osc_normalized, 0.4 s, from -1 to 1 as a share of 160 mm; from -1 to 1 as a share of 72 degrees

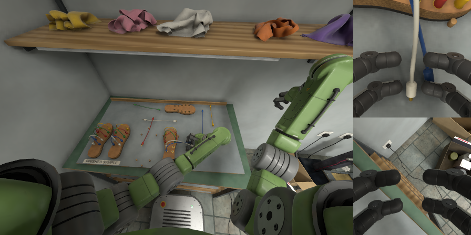R 517 -491 318, 30 -30 -90, -70 -71 0, 22, tips 19 -19 131, 18 19 130, -18 19 131, -18 -19 131. L 440 -51 29, 17 56 -81, 98 -6 17, 21, tips 19 18 130, 18 -19 130, -18 -18 131, -18 19 131. Base. Camera 109 2 725, 62 4 -78, 6 -100 0

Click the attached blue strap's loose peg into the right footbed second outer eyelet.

[0.000, 0.000, 0.000, 0.000, 0.000, 0.000, 0.65, 0.000, 0.000, 0.000, 0.000, 0.000, 0.000, 0.000, 0.000, 0.000, 0.000, 0.000, 0.000, 0.000, 0.000, 0.000, 0.000, 0.000, 0.000, 0.87, 0.000, -0.027, 0.000, 0.000, 0.038, 0.000, 0.000, 0.038, 0.000, 0.000, -0.038, 0.000, 0.000, 0.000, 0.000]
